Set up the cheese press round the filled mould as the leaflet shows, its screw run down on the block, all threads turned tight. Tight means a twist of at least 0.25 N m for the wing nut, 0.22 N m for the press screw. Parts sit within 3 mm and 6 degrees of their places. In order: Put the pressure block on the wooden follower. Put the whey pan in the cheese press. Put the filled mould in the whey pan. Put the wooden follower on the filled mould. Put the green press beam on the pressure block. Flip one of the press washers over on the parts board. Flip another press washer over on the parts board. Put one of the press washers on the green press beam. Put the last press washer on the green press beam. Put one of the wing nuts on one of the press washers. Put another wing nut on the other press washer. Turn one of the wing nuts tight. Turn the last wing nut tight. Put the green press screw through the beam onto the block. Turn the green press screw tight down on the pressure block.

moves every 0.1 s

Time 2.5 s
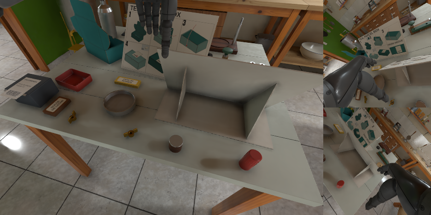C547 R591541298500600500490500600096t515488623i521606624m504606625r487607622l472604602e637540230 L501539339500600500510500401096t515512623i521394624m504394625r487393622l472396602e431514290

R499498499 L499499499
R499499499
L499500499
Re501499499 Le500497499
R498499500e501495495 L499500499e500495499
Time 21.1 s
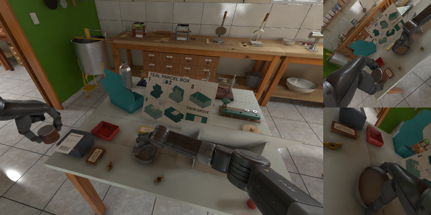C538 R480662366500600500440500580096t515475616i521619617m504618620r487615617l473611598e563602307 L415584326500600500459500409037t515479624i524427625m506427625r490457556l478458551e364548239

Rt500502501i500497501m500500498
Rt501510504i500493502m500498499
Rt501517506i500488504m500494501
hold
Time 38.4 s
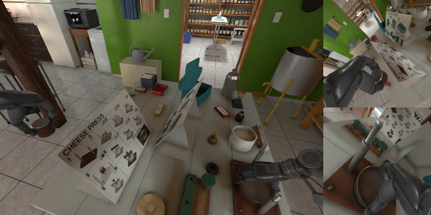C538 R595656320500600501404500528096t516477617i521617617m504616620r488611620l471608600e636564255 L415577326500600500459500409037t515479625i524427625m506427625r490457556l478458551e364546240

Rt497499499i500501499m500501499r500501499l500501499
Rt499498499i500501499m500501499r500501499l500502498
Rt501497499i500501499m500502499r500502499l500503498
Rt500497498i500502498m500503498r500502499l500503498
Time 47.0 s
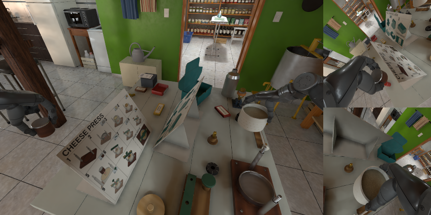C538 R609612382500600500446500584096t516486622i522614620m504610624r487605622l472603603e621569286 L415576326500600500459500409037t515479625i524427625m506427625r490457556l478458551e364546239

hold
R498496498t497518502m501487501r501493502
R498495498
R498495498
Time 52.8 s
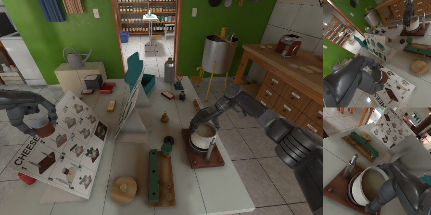C538 R553635376500600500401500489096t515485621i521611621m504609624r488603623l472603603e592581308 L415577326500600500459500409037t515479625i524427625m506427625r490457556l478458551e364546239

hold
R500497498
R499499496501500500500
R499500494
R499501495
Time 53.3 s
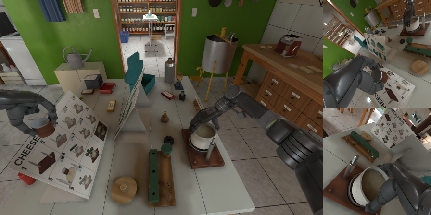C538 R552636375500600501401500489096t515485621i521611621m504609624r488603623l472603603e593582307 L415577326500600500459500409037t515479625i524427625m506427625r490457556l478458551e364546239

R500502497
R500503498
R500503499
R500502499
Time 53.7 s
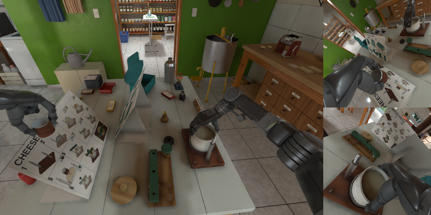C538 R552638375500600501401500489096t515485621i521611621m504609624r488603623l472603603e593583307 L415577326500600500459500409037t515479625i524427625m506427625r490457556l478458551e364546239

R500502499
R500503499
R500503499
R501503499
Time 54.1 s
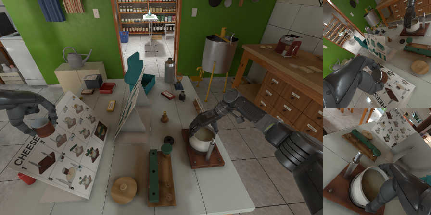C538 R552641375500600500401500489096t515485621i521611621m504609624r488603623l472603603e592584307 L415577326500600500459500409037t515479625i524427625m506427625r490457556l478458551e364546239

R501503499
R500502499
hold
Lt502484496i499508498m500508497
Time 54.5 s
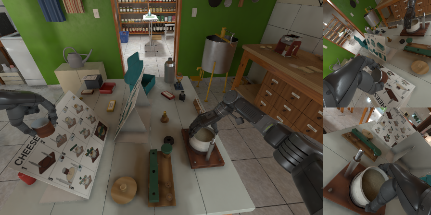C538 R552642375499600501401499489096t515485621i521611621m504609624r488603623l472603603e592584307 L415577326500600500459500409037t515479625i524427625m506427625r490457556l478458551e364546239

hold
hold
R500497499500500500500
hold
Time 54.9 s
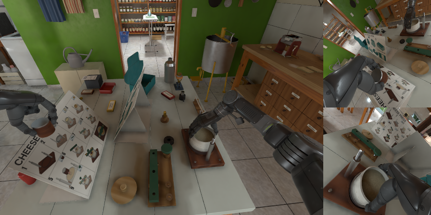C538 R552642375499600500401499489096t515485621i521611621m504609624r488603623l472603603e591584307 L415577326500600500459500409037t516479624i524427625m506428625r490457556l478458551e364546240

hold
hold
R500497499500500500500
hold
hold
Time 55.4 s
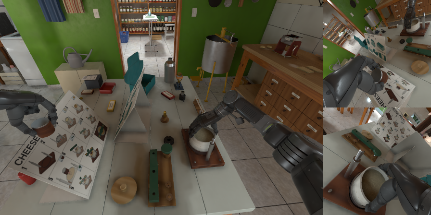C538 R552642375498600500401498489096t515485621i521611621m504609624r488603623l472603603e591584307 L415577326500600500459500409037t516479624i524427625m506428625r490457556l478458551e364546239

hold
Ri499483505m500489501r501493502
R500499499t499510502i499490503m500494501r500496501
Rt500501500i500499500m500499500r500499500
Rt500499500i500501500m500501500r500501500l500501500
Rt499498499i500501499m500501499r500502499l500501499
Rt499498498i500501499m500502498r500502499l500502498
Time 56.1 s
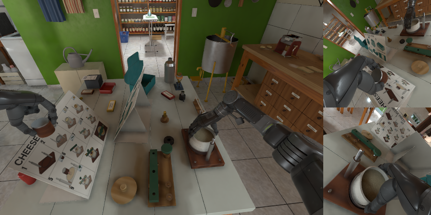C538 R552642375498600500401498490096t516482620i521614620m504610624r487605622l472602604e591585307 L415577326500600500459500409037t516479624i524427625m506428625r490457556l478458551e364546239

Rt499498498i500502498m500503498r500503498l500504498
Rt501497499i500503498m500503498r500503498l499505497 Lt500484497m500507498
R501499499t499498499i500501499m500503498r500504498l499505497
Rt500499500m500504497r500509496l500509494
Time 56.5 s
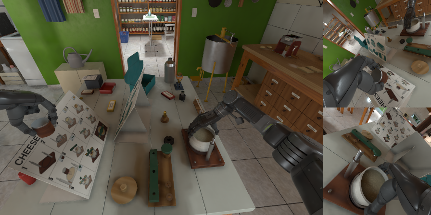C538 R552642375499600500401499489096t515479618i521616618m504614621r487609620l472605602e591584307 L415577326500600500459500409037t515479624i524427625m506428625r490457556l478458551e364546240

Rt500499500m500503498r500508496
Rt500499500r500506497
Rl500503497
hold
hold
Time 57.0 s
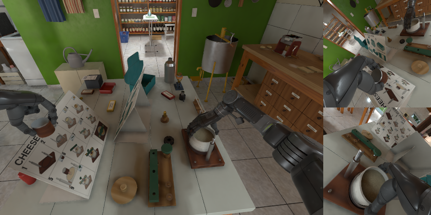C538 R552642375499600500401499489096t515478618i521615618m504616619r487616616l473611598e591584307 L415577326500600500459500409037t515479624i524427625m506428625r490457556l478458551e364546240

R501494499501500498500l499503498
R501488499501500497500
R501480499
R501477498
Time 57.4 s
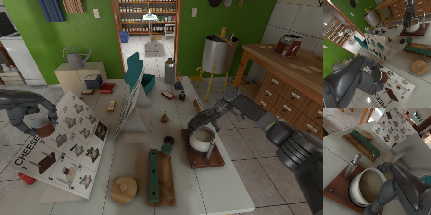C538 R552638375502600501401502489096t515478618i521615618m504616619r487616616l472614596e593583307 L415577326500600500459500409037t515479624i524427625m506428625r490457556l478458551e364546240

R500475498
R500478499
R501486499
R501494499
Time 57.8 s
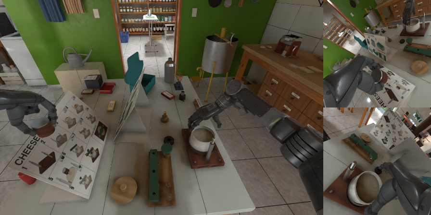C538 R552630375501600501401502489096t515478618i521615618m504616619r487616616l472614595e595580307 L415577326500600500459500409037t515479624i524427625m506428625r490457556l478458551e364546240

hold
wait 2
Rt500501501i500498502m500499501r500494501l500499501
Rt500505503i501494505m501496503r500464502l501481510
Rt500509505i502492506m502492505r502431479l504447507
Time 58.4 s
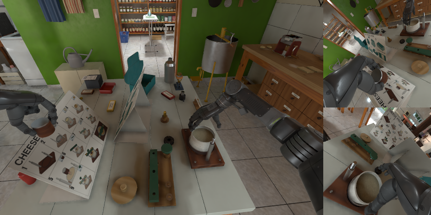C538 R552630375501600501401502489096t515479619i522614620m504615621r487605619l472609599e595580307 L415577326500600500459500409037t515479624i524427625m506428625r490457556l478458551e364546240

Rt500509504i502492504m502491504r503435453l507430481
Rm501494503r504465453l506448455
Rr502492474l505478460
Rl501498482
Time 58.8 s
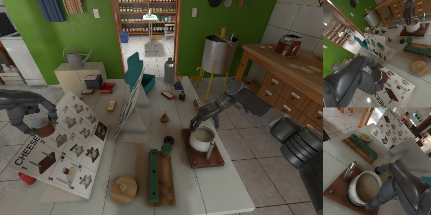C538 R552630375501600501401502489096t515488623i524606624m506607625r490541571l478538564e595580307 L415577326500600500459500409037t515479624i524427625m506428625r490457556l478458551e364546240

Rr500500498l501500497
Rr500500496l501501497
R499499498t500507501i500494501m500498500
R492500494500501501500t500513501i500488501m500492500
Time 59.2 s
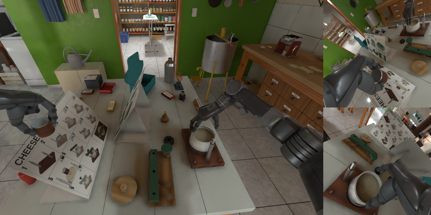C538 R551630375501600501401501490096t515492624i523602625m506605625r490540567l479539560e595580307 L415577326500600500459500409037t515479624i524427625m506428625r490457556l478458551e364546240

R483501488500502502500t500516501i500485501m500488500l500500499
R470503480499504501500t500514500i500487500m500488500
R458505473499505501500t500514500i500487500m500488500e509510490
R450506468500506501500t500514500i500487500m500488500e508509491 Lt502483496
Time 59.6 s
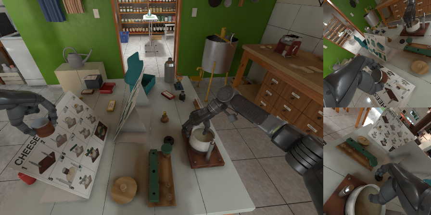C538 R540631368500600500400500494066t515508624i523586625m506592625r490540567l479539560e597583304 L415577326500600500459500409037t515479624i524427625m506428625r490457556l478458551e364546240

R448506466500507501500t500513500i500487500m500488500
R446506466500508500500t500505500i500494500m500488500
R447506467500509500500t500502500i500495500m500488500
R447506466500508501500t500501500i500497500m500495500
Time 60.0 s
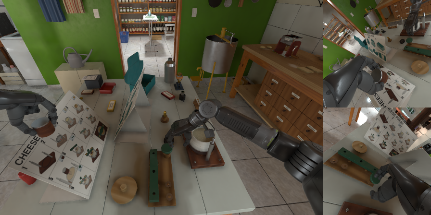C538 R516634353501600500400501507041t515519624i523574625m506575625r490540567l479539560e598587302 L415577326500600500459500409037t515479624i524427625m506428625r490457556l478458551e364546240

R448506466500508501500t500502500m500496500
R448506466500509501500t500504500i500498500r500500499
R447506466500509501500t500500501
R447505467500508500500t500504499i500497499m500497499
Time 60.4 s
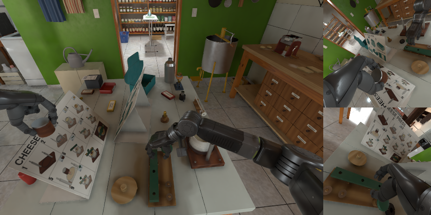C538 R495637340500600500402500518036t515521625i523572625m506572625r490540566l479539560e591592304 L415577326500600500459500409037t515479624i524427625m506428625r490457556l478458551e364546240

R448506467500508500500t500499500i500501500m501500500
R448507466500508500500t500500499i500501500e463514507
R449508467500508501500t500499501
R451511469500507501500
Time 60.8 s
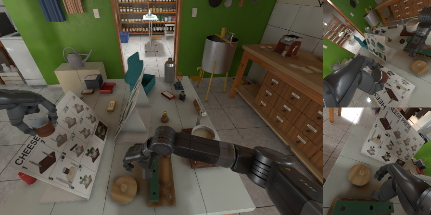C538 R476640328500600500404500527036t515521624i523572625m507572625r490540566l479539560e576598307 L415577326500600500459500409037t515479624i524427625m506428625r490457556l478458551e365546240

R456517471500507500500
R468520478500505500500
R482519487501503500500
R494513495501502501500t500500499
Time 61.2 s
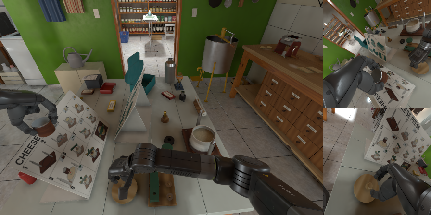C538 R462648320500600500406500535035t515522625i523572625m507572625r490540566l479539560e564605305 L415577326500600500459500409037t515479624i524427625m506428625r490457556l478458551e365546240

hold
hold
hold
hold
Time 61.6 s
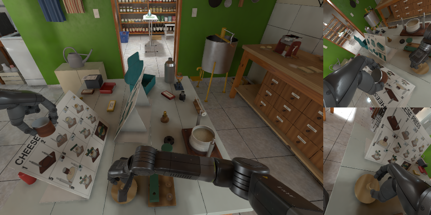C538 R462649319500600500406499535035t515522624i523572625m507572625r490540566l479539560e563606304 L415576326500600500459500409037t515479624i524427625m506428625r490457556l478458551e365546240

R501505501
R502512502
R502518501
R502519501
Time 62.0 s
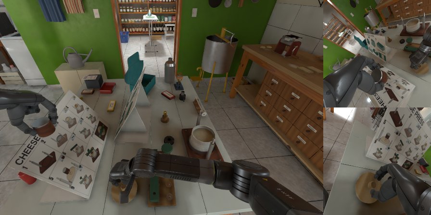C538 R462653320500600500406500535035t515522624i523572625m507572625r490540566l479539560e563608302 L415577326500600500459500409037t515479624i524427625m506428625r490457556l478458551e365546240

R501518500500500500500
R501515500
R501509499
R501502499500500500500
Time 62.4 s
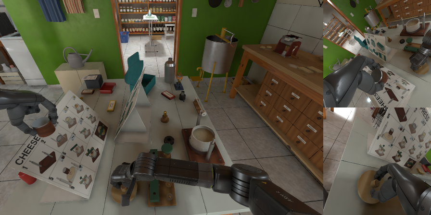C538 R462659320500600500406500535036t515521624i523572625m507572625r490540566l479539560e563610301 L415577326500600500459500409037t515479624i524427625m506428625r490457556l478458551e365546240

hold
Rt500504500i500496500m499494500
Rt500510500i500490500m500489500
Rt500511500i500489500m500488500
Rt500511500i500490500m500495500
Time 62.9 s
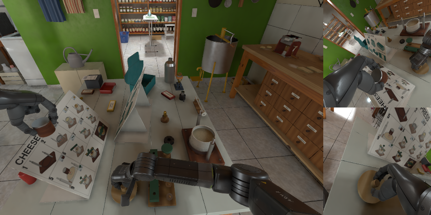C538 R462659320500600500406500535022t515527624i524564625m507563625r490540566l479539560e563610301 L415577326500600500459500409037t515479624i524427625m506428625r490457556l478458551e365546240

Rt501501500i500501500
Rt501503499i499499499m500498499l500500499
Rt501509497i499496498m500495498r500500497l500500497
Rt501512496i499493498m500494497
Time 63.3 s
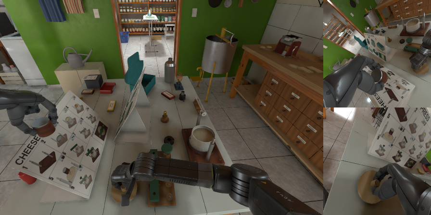C538 R462659320500600500406500535018t515530624i523563625m507562625r490540564l479539558e563610301 L415577326500600500459500409037t515479624i524427625m506428625r490457556l478458551e365546240

Rr500500497l501500497
Rt501512496i499492498m499493497r500500497l501501498
Rt501512497i499493498m499493498l501501498 Lt500484496i499508499
Rr500500497l500500498
Rr500500497l500500498
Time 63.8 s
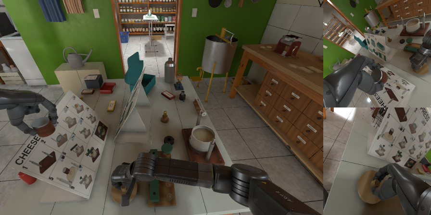C538 R462659320500600500406500535017t515530624i523562625m506561625r490540560l479540554e563610301 L415577326500600500459500409037t514479624i524427625m506427625r490457556l478458551e365546240

hold
Rr500501498l500501498
R502499500
R502488500
R506475502500501500500r499501499l500501499
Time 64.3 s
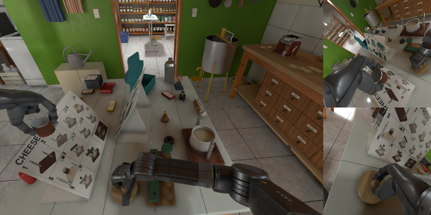C538 R462659320500600500406500535017t515530624i523563625m506561625r490541558l479541552e563610301 L415577326500600500459500409037t514479624i524427625m506427625r490457556l478458551e365546240

R517461510500503500500e515482512
R532457519500504500500
R545460527500505500500r500501499
R552470530500505500500
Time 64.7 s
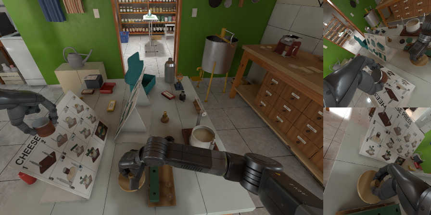C538 R473643327500600500408500540017t515530624i523562625m506561625r490542557l478542551e573602305 L415577326500600500459500409037t514479624i524427625m506427625r490457556l478458551e365546240

R557477533500506500500 Lt502484497m500507498
R558481533500506500500
R558483533500506500500
R558484534500506500500
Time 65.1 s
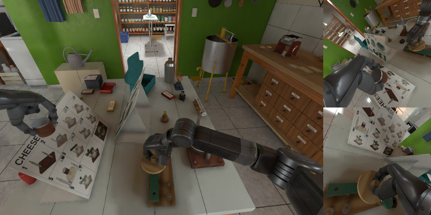C538 R496635340500600500412500547017t515530624i523562625m506561625r490542556l478542551e591595303 L415577326500600500459500409037t515479624i524427625m506427625r490457556l478458551e364546240

R558485534500506500500
R558486535500506499500e531479490
R559485535500506500500
R558485534500506500500
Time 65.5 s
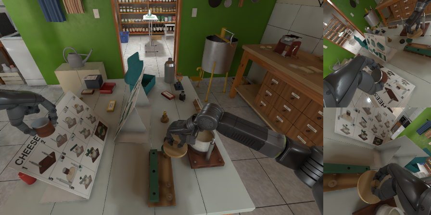C538 R516630353500600500416500554017t515530624i523562625m506561625r490542556l478542551e603587298 L415577326500600500459500409037t515479624i524427625m506427625r490457556l478458551e364546240

R559486534500506500500
R558487534500506499500
R557491533500505500500
R552497531500505500500
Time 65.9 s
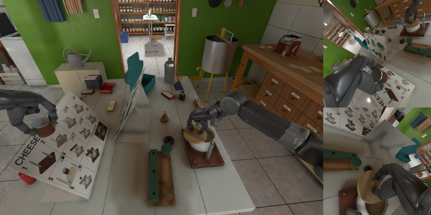C538 R542625369500600500421500561017t515530624i523562625m506561625r490542556l478542551e610582295 L415577326500600500459500409037t515479624i524427625m506427625r490457556l478458551e364546240

R538507522t500513496r500501499
R521515512500502499500
R508513503
hold
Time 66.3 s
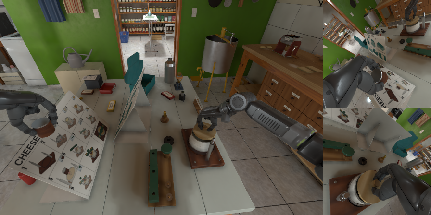C538 R552630375500600499423501564017t514530624i523562625m506561625r490543556l478542551e610583294 L415577326500600500459500409037t515479624i524427625m506427625r490457556l478458551e364546240

hold
hold
hold
R500500499
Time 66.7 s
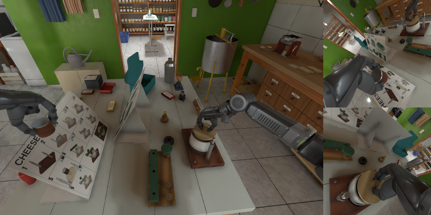C538 R553630375501600500423501564017t514530624i523562625m506561625r490543556l478542551e610583294 L415577326500600500459500409037t515479624i524427625m506427625r490457556l478458551e364546240

R499502499501500501500
R498504499
R498504499
R499505499
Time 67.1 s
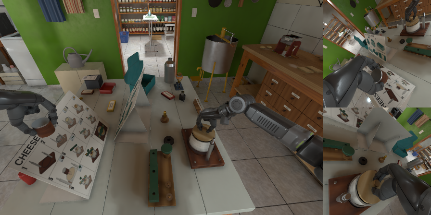C538 R552631375500600501423500564017t514530624i523562625m506561625r490543556l478542551e610584294 L415577326500600500459500409037t515479624i524427625m506427625r490457556l478458551e364546240

R500505499
R501505499
R501505499
R501505499
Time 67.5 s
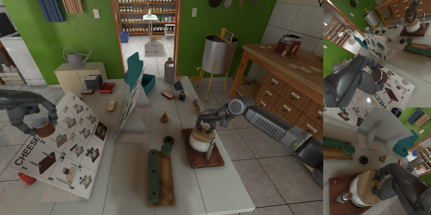C538 R552634375500600500423500564017t514530624i523562625m506561625r490543556l478542551e610585294 L415577326500600500459500409037t515479624i524427625m506427625r490457556l478458551e364546240

R500505500
R500504500
R500505499
hold
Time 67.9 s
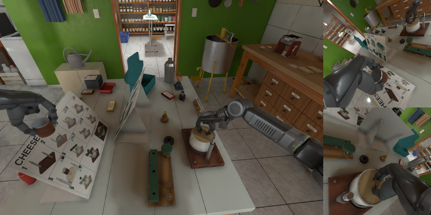C538 R552637375500600501423500564017t514530624i523562625m506561625r490543556l478542551e609586294 L415577326500600500459500409037t515479624i524427625m506427625r490457556l478458551e364546240

hold
hold
Rt500507498i500496499m500497498
Rt500501500i500499500m500499500 Lt503484496
Rt500499500i500501500m500501500
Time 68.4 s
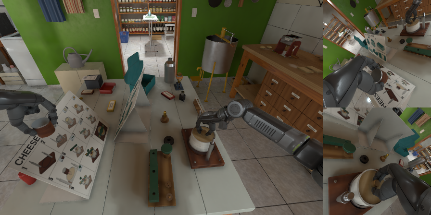C538 R552637375500600501423500564018t514529624i524563625m506562625r490543556l478542551e609586294 L415577326500600500459500409037t516479624i524427625m506427625r490457556l478458551e364546240

Rt500499500i500502500m500502500
R501500499t500498500i500502500m500502500
Rt500498500i500503500m500503500
Rt500496500m500503500
hold
Rt500496500 Lt500484497
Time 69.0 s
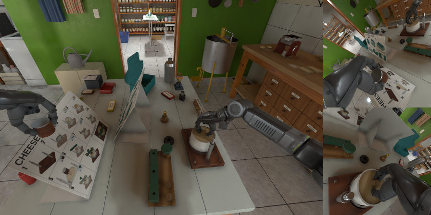C538 R552637375500600501423500564026t514525624i524567625m506566625r490543556l478542551e609586294 L415577326500600500459500409037t516479624i524427625m506427625r490457556l478458551e364546240

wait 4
Ri499501500
hold
R500500499t501500500
hold
hold
Rt501503501i501496500m500495500r500497510l501497508
